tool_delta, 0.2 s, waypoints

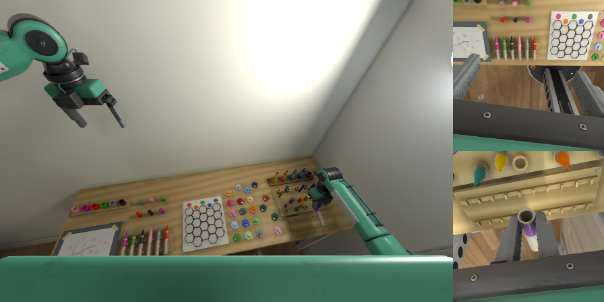R 456 794 313, 5 97 -25, 98 -1 18, 18. L -366 303 369, 0 100 0, 100 0 0, 110. Base. Head 0 49. Camera 902, 0 76 65, 100 0 0

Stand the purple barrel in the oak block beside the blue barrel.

R512510468500518500494 L501500500 B500500500
